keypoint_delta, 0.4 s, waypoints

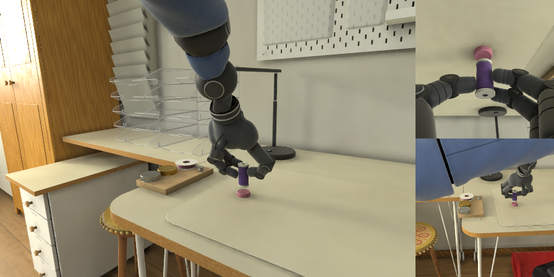R 83 215 613, 26 84 47, -83 -6 56, 18, tips 0 -22 158, 15 19 160, -15 17 160. Camera 1011, -1 20 98, 100 3 0

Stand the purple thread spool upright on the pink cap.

R499512498489500508513502492t500504498i500494497m500497498
